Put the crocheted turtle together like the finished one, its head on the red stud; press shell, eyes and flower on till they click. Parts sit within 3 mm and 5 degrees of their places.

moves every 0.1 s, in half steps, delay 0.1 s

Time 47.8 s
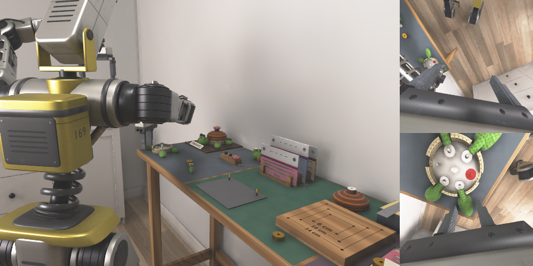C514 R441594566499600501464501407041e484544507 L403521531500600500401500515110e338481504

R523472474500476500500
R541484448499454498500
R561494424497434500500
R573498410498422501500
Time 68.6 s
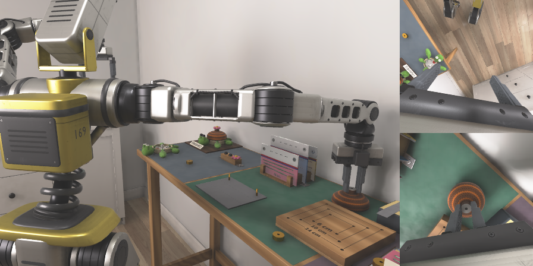C514 R605588437500600500599500485020e541525406 L403521531500600500401500515110e338480504

hold
R500496500
R500490500
R500472500
R498454501
R497438502
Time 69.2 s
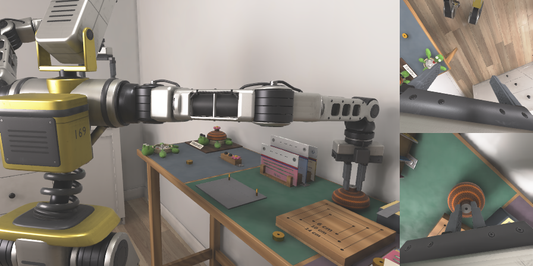C514 R605583437500600500599500485020e540524405 L404521531500600500401500515110e338480504

R494430505498498501500
R473426520498496501500
R449424539500492500500e494494485
R425424557500490500500e493494483
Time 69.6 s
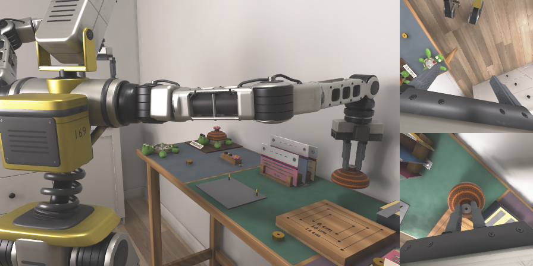C514 R602570440500600500599500487020e540522405 L404521531500600500401500515110e338480504

R409426572500488500500e491472487
R401432577500486500500e487444492
R396442578501486502500e487430502
R396462581502486503500e494450512
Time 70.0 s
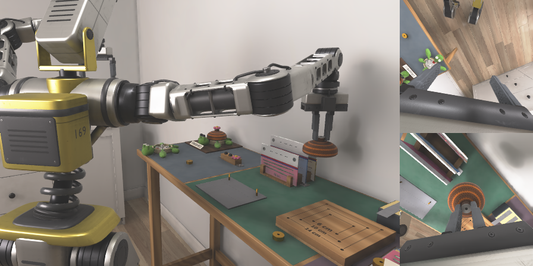C514 R584553454502600499600498496020e538515401 L403521531500600500401500515110e338480505

R397480583502486503500e503472520
R397494583501486502500e510486530
R396504581500488503500
R396512581500488503500e531536556
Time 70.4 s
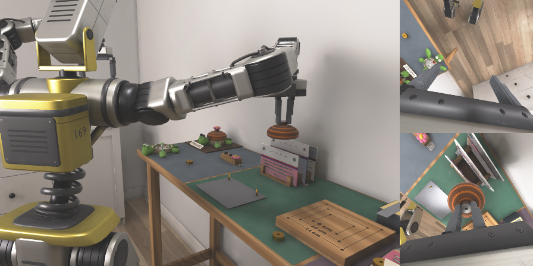C514 R562547472502600500600498506020e537507406 L404521531500600500401500515110e338480504

R400516580502486503500e536558570
R409520572502486503500
R419522562501490502500
R430520553500492500500e517584594
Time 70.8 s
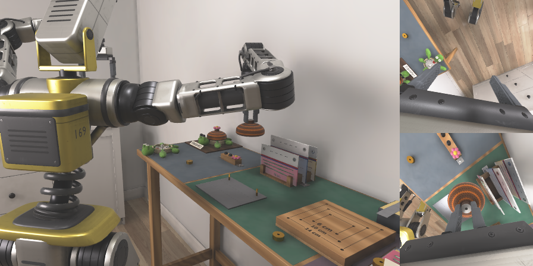C514 R540550489501600500599499516020e545518421 L404521531500600500401500515110e338480504

R444516546500492500500e505554575 Le500498500
R452514540500492500500e501522556
R455512533500494500500e498512548
R455514533501494502500e496512545
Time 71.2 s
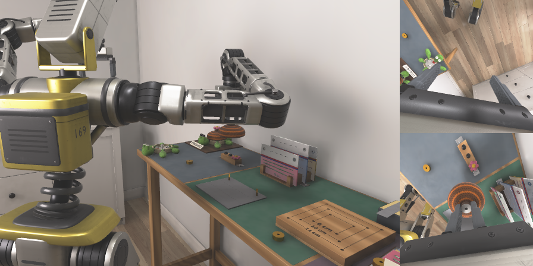C514 R527554499501600500598499522020e547530438 L403521531500600500401500515110e338480504

R438520548501492502500e490518567
R415526567500488500500e481516593
R402530576500486500500e473502602
R398530577501486502500e468484595
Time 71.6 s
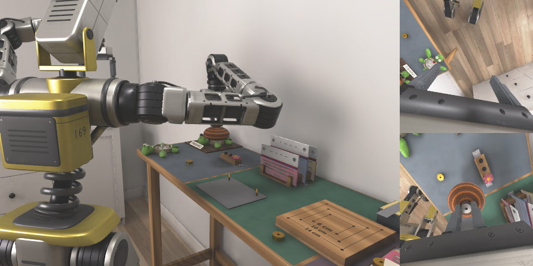C514 R510559513501600500595499530020e543534459 L404521531500600500401500515110e338480504

R398530577501488502500e460474594
R399528579501488502500e450476594 Le500496500
R399528579501486502500e436490596
R399528579501486502500
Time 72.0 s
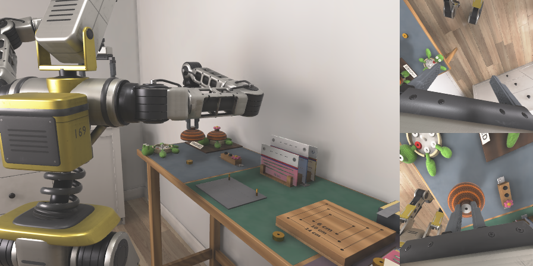C514 R488566530501600500592499539020e531529480 L403521531500600500401500515110e338480504

R404522575501486502500
R413518568501488502500
R437512549501492502500
R466506528501496502500
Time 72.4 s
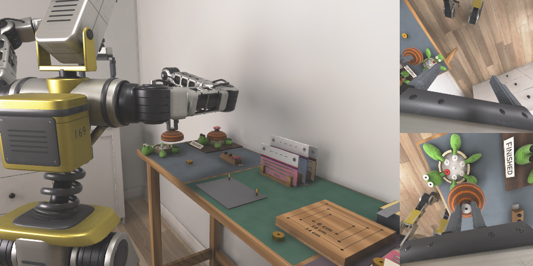C514 R470570544501600500588499547020e518530494 L403521531500600500401500515110e338480504

R487502512501498502500
hold
hold
R494504509
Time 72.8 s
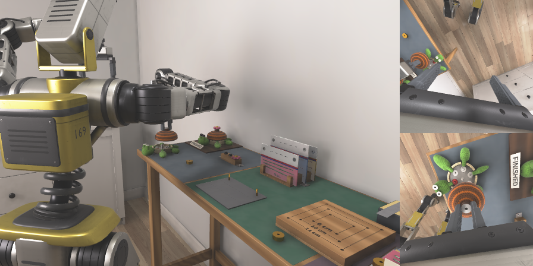C514 R465571548501600501587499549020e514530497 L404521531500600500401500515110e338480504

R488508521
R480512537
R473516547
R475518540
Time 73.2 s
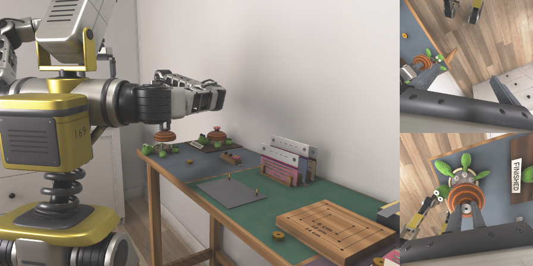C514 R463572553500600500587500549020e509530500 L404521531500600500401500515110e338480504

R484520526
R494522512
R500522503
R500520500
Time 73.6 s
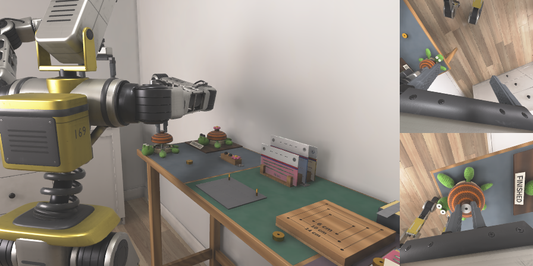C514 R459577559500600500587500549020e503532503 L403521531500600500401500515110e338480504

R500518500
R500516500
R500514500
R500516500
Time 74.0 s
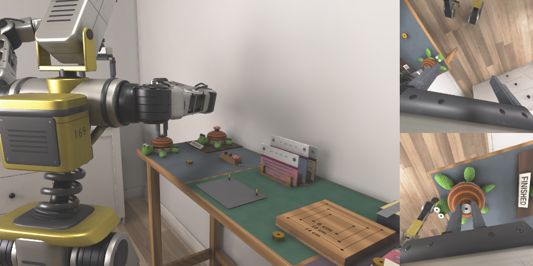C514 R459581559500600500587500549020e503534503 L403521531500600500401500515110e338480504

R500520500
R500530500
R502536499
R502536499
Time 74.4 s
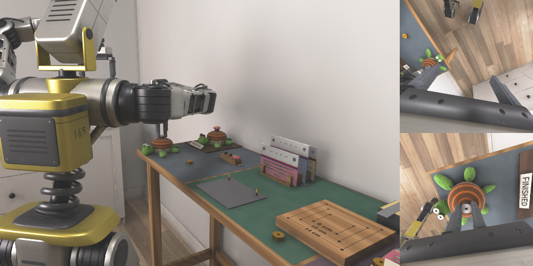C514 R459582559500600501587499549020e503534503 L403521531500600500401500515110e338480504

hold
R502526499
R502518499
R502508499
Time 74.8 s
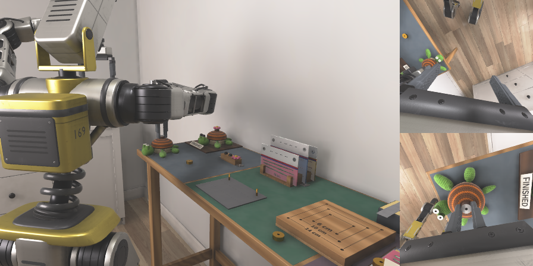C514 R459582559500600502587499549020e504534502 L403521531500600500401500515110e338480504

R500502500
R500500500
hold
hold
R502502499500500500513
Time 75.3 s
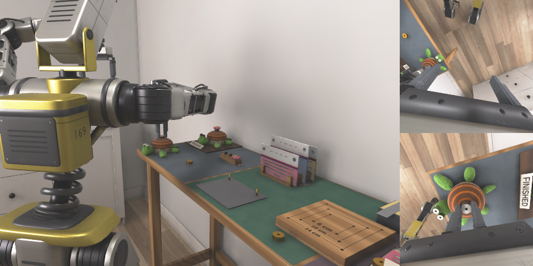C514 R459582559500600501587500549020e503534503 L403521531500600500401500515110e338480504

hold
R500500500
hold
R500492500
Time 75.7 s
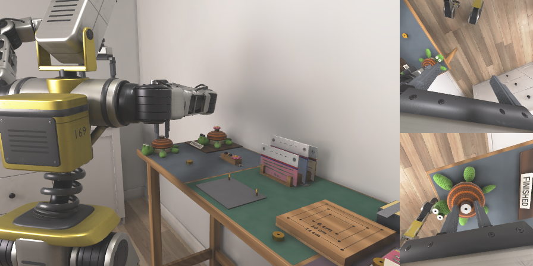C514 R459582559500600501587500549033e504534502 L403521531500600500401500515110e338480504

R500480500
R512476496
R532484489
R561494478500498500500
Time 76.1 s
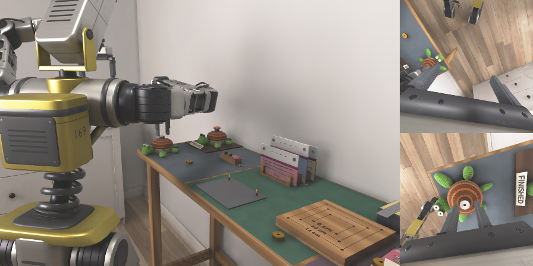C514 R461578558500600501587499549033e504533502 L403521531500600500401500515110e338480504

R589500470
R607502464498496501500
R612502460
R614506459499496498500
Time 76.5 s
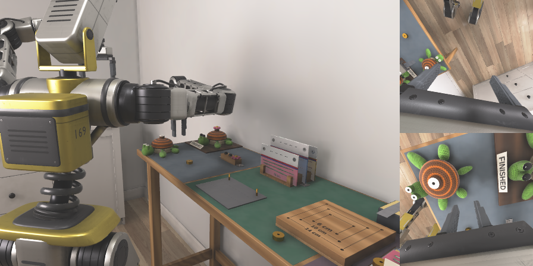C514 R481578551500600501586500551033e519533493 L404521531500600500401500515110e338480504

R615512461499496498500
R615518461498496501497
R614520459498496501500
R609518463499496498500
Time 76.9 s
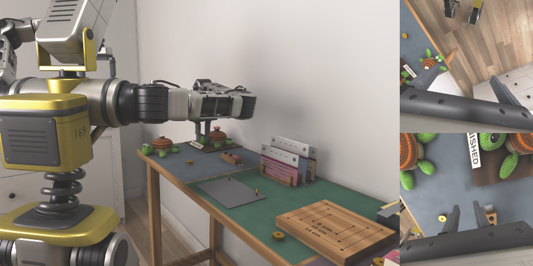C514 R506581542499600500584500554030e533534478 L403521531500600500401500515110e338480504

R598518465
R577514473500498500500
R547510483
R521506492
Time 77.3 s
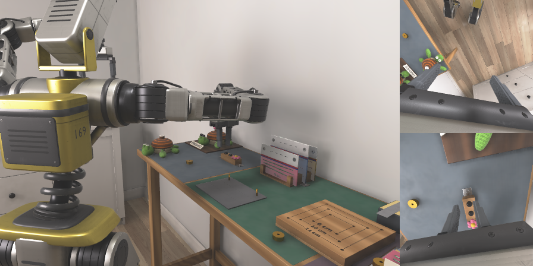C514 R526584535500600500583500556030e540534465 L404521531500600500401500515110e338480504

hold
hold
hold
R498512501
R498526501
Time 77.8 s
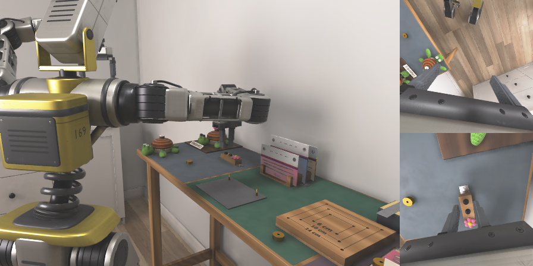C514 R527585534500600500583500556030e541534464 L403521531500600500401500515110e338480504

R499532498
R499530498
R500518500
R500506500
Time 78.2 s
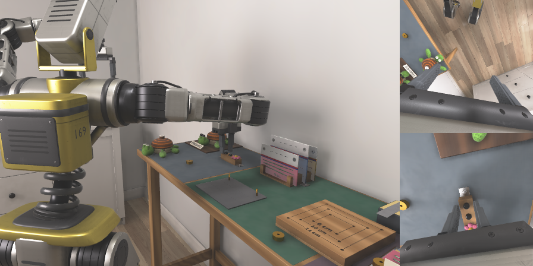C514 R527591534500600500583500556030e541536463 L404521531500600500401500515110e338480504

hold
R500498500500500500477
hold
hold
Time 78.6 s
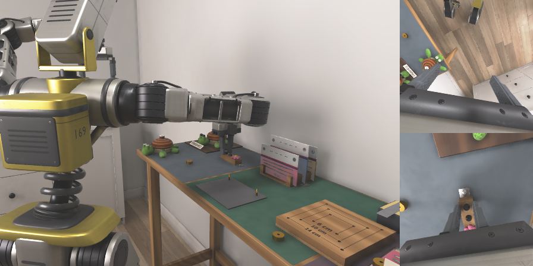C514 R527592534500600500583500556013e541536464 L403521531500600500401500515110e338480504

R500500500
R500500500500500500495
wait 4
R500484500
R496468501
R474452502500498500500
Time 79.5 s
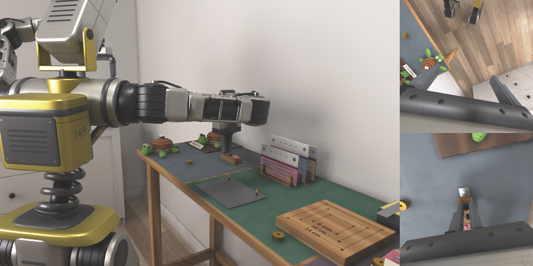C514 R527589534500600500583500556013e541536464 L404521531500600500401500515110e338480504

R446446504
R413464509499496498500e484486536
R383488513500494500500
R369498514500494500500
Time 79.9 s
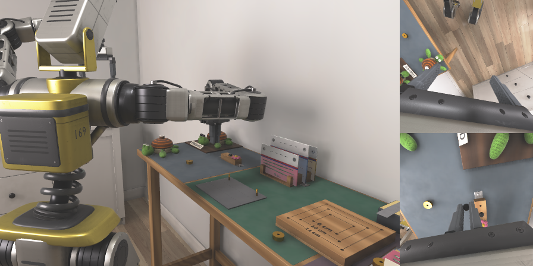C514 R512581536501600500582500558013e539533468 L403521531500600500401500515110e338480504

R366500513500496500500
R366500513500496500500
R366500513500494503500
R365500515500494503500
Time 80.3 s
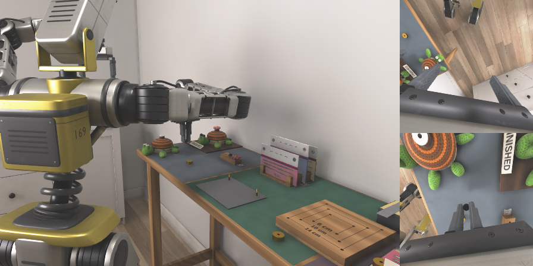C514 R479580540500600500579500561013e526535486 L403521531500600500401500515110e338480504

R366500513500494500500
R375500512
R394498511501496502500
R429498507501496502500
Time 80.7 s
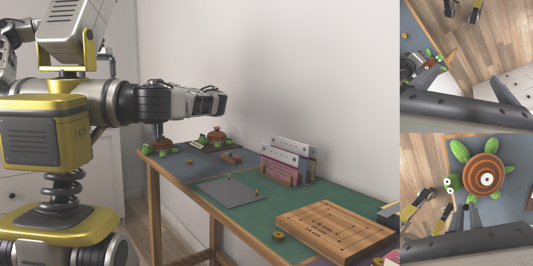C514 R454580542501600499577500564013e512535498 L403521531500600500401500515110e338480504

R462500503
R486502501
hold
R501500502
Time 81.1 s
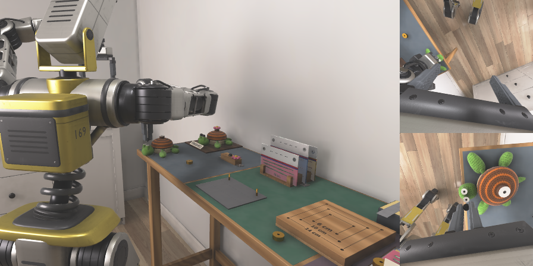C514 R446580543500600500576500565013e505535502 L404521531500600500401500515110e338480504

hold
R500500500
R496508505
R494518509
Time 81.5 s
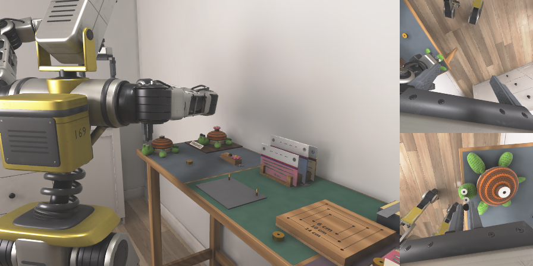C514 R446580543500600500576500565013e504535502 L403521531500600500401500515110e338480504

R496520508
R498518504
R500514500
R500512500
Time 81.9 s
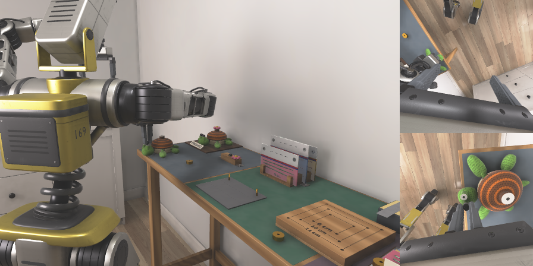C514 R446585545500600500576500565013e503537502 L403521531500600500401500515110e338480504

R500512500
R500512500
R500516500
R500520500
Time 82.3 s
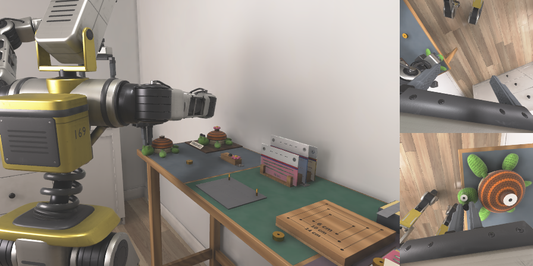C514 R445586545500600500576500565013e503538502 L403521531500600500401500515110e338480504

R501520502
hold
R501514502
R501510502
R501506502
R501502502
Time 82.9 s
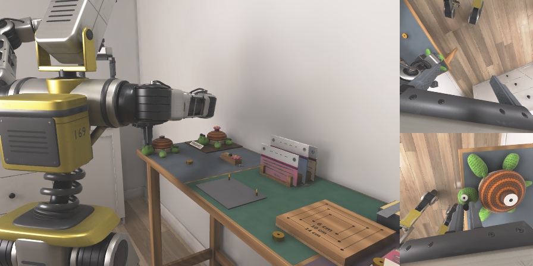C514 R445586545500600500576500565013e503538502 L403521531500600500401500515110e338480504

hold
hold
R500500500500502500513
hold
R500500500500500500500
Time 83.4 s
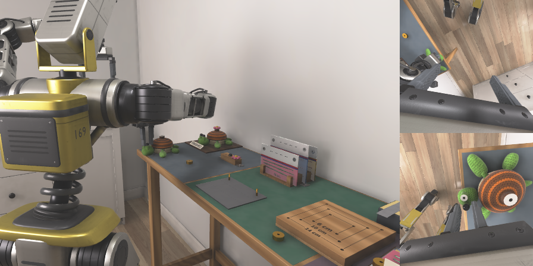C514 R446586545500600500577500564026e503538502 L403521531500600500401500515110e338480504

R500500500
R500496500
R503484500
R513468498
R540464493500502500500
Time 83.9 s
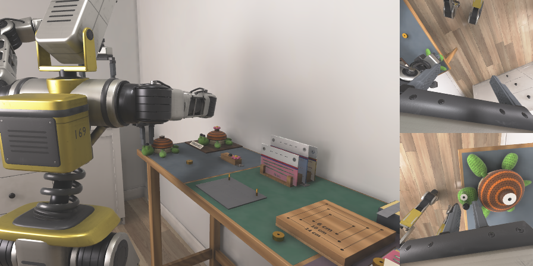C514 R446585545500600500576500564026e503537502 L403521531500600500401500515110e338480504

R568468488
R593482484500504500500
R609494480500504500500
R615502478500504500500
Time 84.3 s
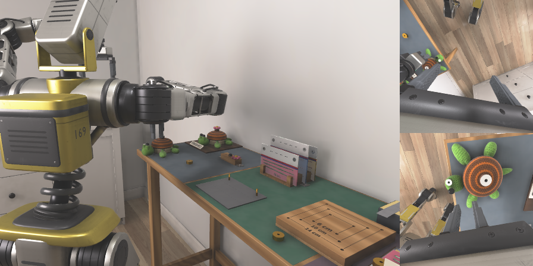C514 R459578542500600500578500563026e514534496 L403521531500600500401500515110e338480504

R615502478500506500500
R615504481
R615508481499504498504
R616512480499506498500
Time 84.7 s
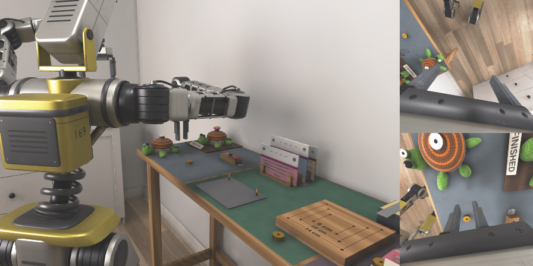C514 R485578537500600501580500560026e530534482 L403521531500600500401500515110e338480504

R615516478
R613516479500504500500
R613516482500506500500
R606516482
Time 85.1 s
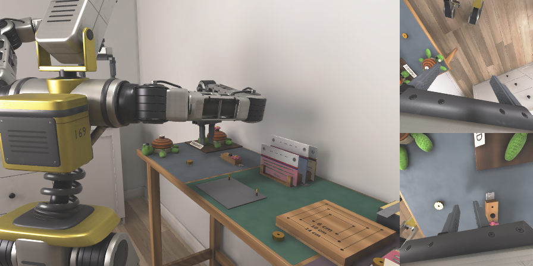C514 R510581532500600500582500557030e539534467 L404521531500600500401500515110e338480504

R590514484499504498500
R559510489e510490476
R530506493
R510500497
